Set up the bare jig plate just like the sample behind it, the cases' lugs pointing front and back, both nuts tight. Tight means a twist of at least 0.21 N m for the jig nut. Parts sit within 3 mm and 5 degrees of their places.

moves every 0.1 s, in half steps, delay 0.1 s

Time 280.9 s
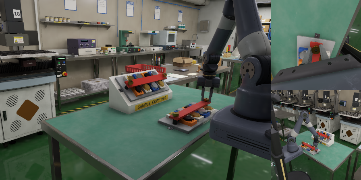C516 R594589519500600500593500463027e602453483

R500498498500594502500
R500498498500584502500
R500498498500572500500
R500498498500556500500
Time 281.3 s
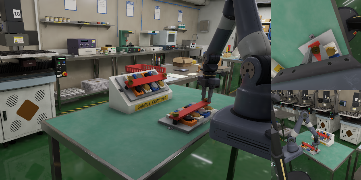C516 R594589519500600500549500413027e602454483

R500498498502544500500
R500498498502538500500
R500498498500536500500
R500498498502538500500
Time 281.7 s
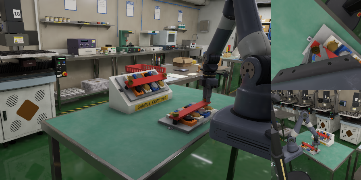C516 R594589519500600500514500401027e602453483

R500498498502538500500
R500498498500538500500
R500498498500536500500
R500498498502528500500
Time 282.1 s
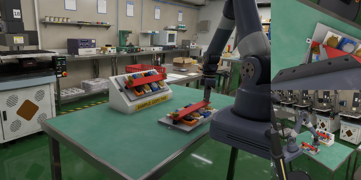C516 R594589519500600500483500401027e602454483

R500500498500494500500
hold
hold
hold
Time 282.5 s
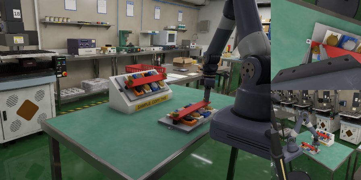C516 R594589519500600500482500402027e602453483

hold
R500500498500512500500
R500498498500524500500
R500498498500520500500
hold
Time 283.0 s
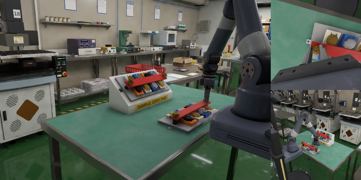C516 R594589519500600500475500403027e602453483

hold
R500498498500502500510
R500498498500502500509
hold
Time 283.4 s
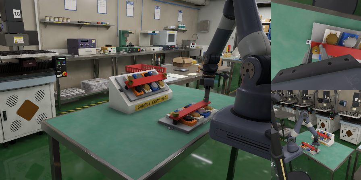C516 R594589519500600500472500404035e602453483

R500500500
R500496500
R500480500
R502458499
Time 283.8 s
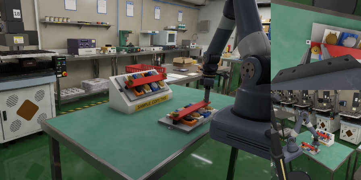C516 R594588518500600500471500404036e602452481

R512432495
R526412488500500500540
R545408476500500500540
R561418469500500500540
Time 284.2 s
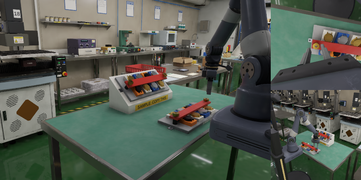C516 R598573517500600501471501404044e608444464

R558444473498500500540
R544466478498500500540
R523486489498500500540
R507496496498500500535
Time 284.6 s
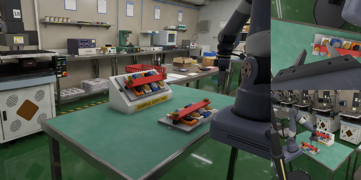C516 R608562512499600500471500404080e611442452

hold
hold
hold
hold
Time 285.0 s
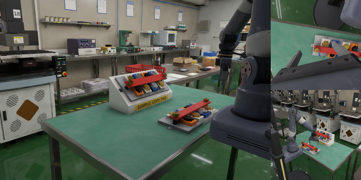C516 R609562511500600500471499404110e611442453

hold
hold
R501500502
hold
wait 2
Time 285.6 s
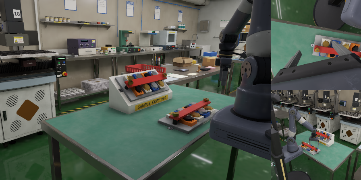C516 R609562512500600500471499404110e611442453

hold
hold
hold
hold
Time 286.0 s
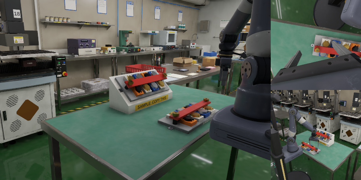C516 R609562512500600500471499404110e611442453

hold
hold
hold
hold
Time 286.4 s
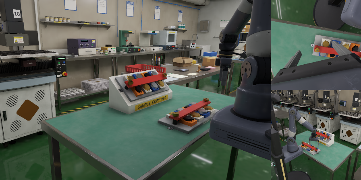C516 R609562512500600500471499404110e611442453

done
